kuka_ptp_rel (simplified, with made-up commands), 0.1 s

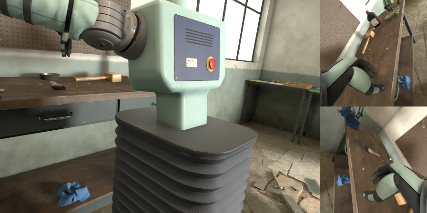R joints 61 73 -25 127 113 -93 53, 441 -187 1059, 0 1 -100, 76 65 0, 30, tips 13 18 104, 18 61 105, 3 60 105. L joints 80 86 -52 128 111 -72 46, 441 185 1059, 0 0 -100, -77 64 0, 29, tips 13 -18 105, 18 -60 106, 3 -60 106. Torso joints 220. Base. Camera -432 535 1085, 67 -70 -23, -70 -70 9

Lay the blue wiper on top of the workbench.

R: PTP_REL {A1 -0.61, A2 0.42, A3 0.54, A4 0.16, A5 0.12, A6 0.35, A7 -0.43}
R: GRIP(30.3)
L: PTP_REL {A1 0.43, A2 -0.29, A3 -0.09, A4 0.21, A5 -0.08, A6 -0.44, A7 0.72}
L: GRIP(29.4)
SET_base({forward 0.7, left 15.1, turn_left -0.28})
